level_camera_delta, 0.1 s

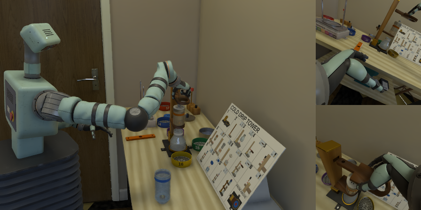R 110 466 1368, -9 90 43, 98 1 18, 38, tips 13 5 105, 13 73 105, 5 38 53. L -280 694 1413, 58 39 -71, -74 -11 -66, 81, tips 13 10 103, 18 -89 104, 3 -90 105. Base. Camera 1570, 0 35 94, 100 0 0

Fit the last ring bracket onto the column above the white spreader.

R499499503500500500485t501519499i500482499m500500500 L500500500500500500500 B500500500
